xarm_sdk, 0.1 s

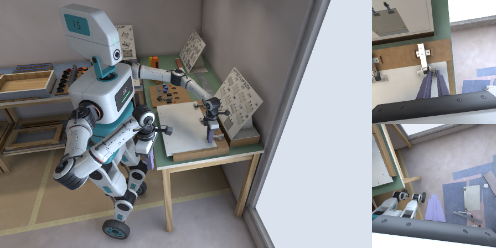R 378 -340 279, 0 0 -100, 0 -100 0, 0. L 585 98 58, 0 0 -100, 40 -92 0, 16. Base. Camera 636 -933 1028, -14 76 -64, 98 19 1
right.set_servo_cartesian([378.2, -340.2, 279.1, 179.8, -0.1, 0.0])
right.set_gripper_position(0)
left.set_servo_cartesian([585.2, 98.3, 57.9, -179.8, 0.0, 23.4])
left.set_gripper_position(103)
base.move(0.0, 0.0, 0.0)

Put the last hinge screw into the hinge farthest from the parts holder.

right.set_servo_cartesian([378.2, -340.2, 279.2, 179.8, -0.1, 0.0])
left.set_servo_cartesian([585.3, 98.4, 57.9, -179.9, 0.1, 23.4])
left.set_gripper_position(152)
base.move(-0.1, 0.0, 0.0)
